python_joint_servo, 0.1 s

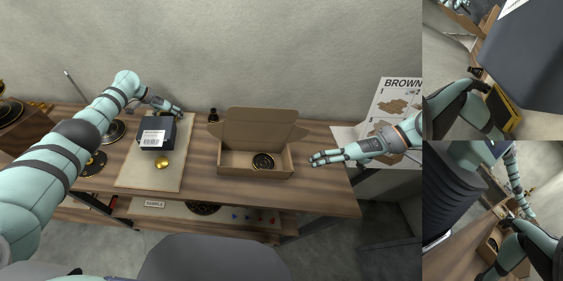R joints 32 86 -39 108 151 -77 -58, 363 -297 141, -2 14 -99, -8 99 14, 81, tips 13 -31 89, 18 110 90, 3 111 91. L joints 59 31 -31 31 113 -84 -78, 619 249 20, 23 1 -97, -1 100 0, 81, tips 13 17 99, 18 -95 101, 3 -96 102. Torso joints 307. Base. Head 6 50. Camera 103 7 577, 59 7 -81, 10 -99 -1
right.servo_j([0.557, 1.494, -0.679, 1.881, 2.638, -1.337, -1.017])
right.gripper.move(0.081)
right.move_thumb(0.013, -0.031, 0.089)
right.move_index(0.018, 0.110, 0.090)
right.move_middle(0.003, 0.111, 0.091)
left.servo_j([1.036, 0.539, -0.539, 0.534, 1.979, -1.472, -1.356])
left.gripper.move(0.081)
left.move_thumb(0.013, 0.017, 0.099)
left.move_index(0.018, -0.095, 0.101)
left.move_middle(0.003, -0.096, 0.102)
torso.move(0.307)
base.move(0.000, 0.000, 0.000)
head.move(0.105, 0.872)

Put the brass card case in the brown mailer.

left.servo_j([1.038, 0.539, -0.540, 0.533, 1.978, -1.471, -1.355])
left.move_thumb(0.013, 0.015, 0.101)
left.move_index(0.018, -0.089, 0.104)
left.move_middle(0.003, -0.093, 0.104)
